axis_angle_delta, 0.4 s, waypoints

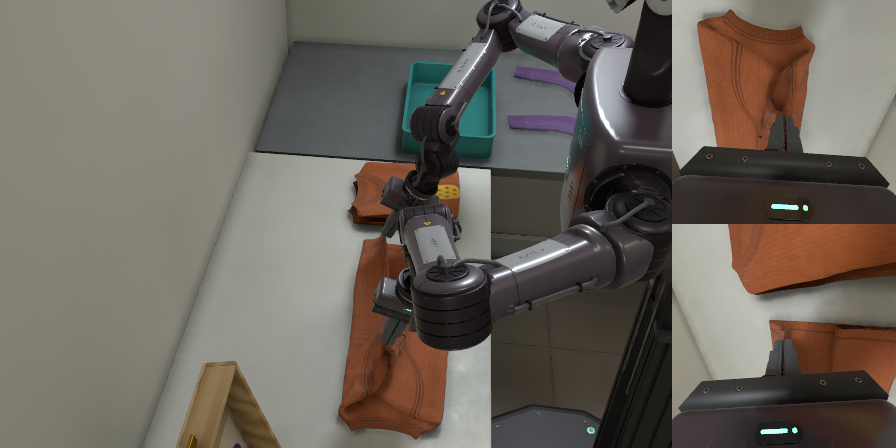R 450 -186 64, 43 0 -90, -90 -2 -43, 2. L 412 140 102, 30 0 -95, 95 2 30, 2. Base. Camera 328 1131 1245, 13 -74 -66, -99 -17 -1

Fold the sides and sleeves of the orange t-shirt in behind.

right position: 2.4 -0.1 1.4; rotation: 0.00 1.00 0.00 10.3; gripper: 0.0
left position: 4.3 -0.3 2.2; rotation: -0.02 1.00 0.01 7.4; gripper: 0.0
base: 0.0 0.0 0.0
